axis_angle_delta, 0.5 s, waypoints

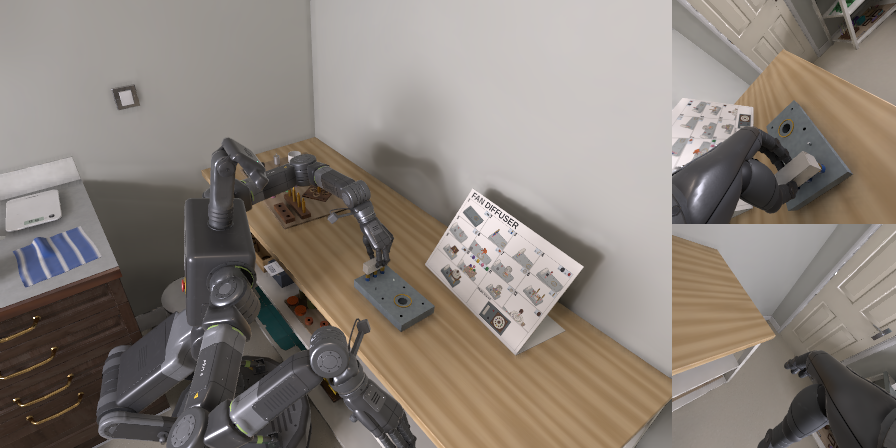R 300 -604 182, 0 0 -100, 70 -72 0, 96, tips 15 -12 123, 21 106 124, 4 106 125, -13 107 122, -28 104 102. L 505 -34 97, 11 4 -99, -31 95 0, 19, tips 15 -28 124, 23 -61 125, 6 -61 125, -10 -43 56, -22 -42 51. Base. Camera 90 -1040 1033, 22 78 -59, 96 -28 -1

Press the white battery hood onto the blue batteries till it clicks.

right position: 0.0 0.0 0.0; thumb: 0.0 0.0 0.0
left position: 0.0 -0.3 -0.9; rotation: 0.03 0.04 -1.00 1.5; gripper: 0.4; thumb: 0.1 -2.1 -0.7; index: -0.1 1.1 -0.3; middle: -0.1 1.0 -0.4; ring: 0.0 0.0 0.0; little: 0.1 0.0 0.1
base: 0.0 0.0 0.0
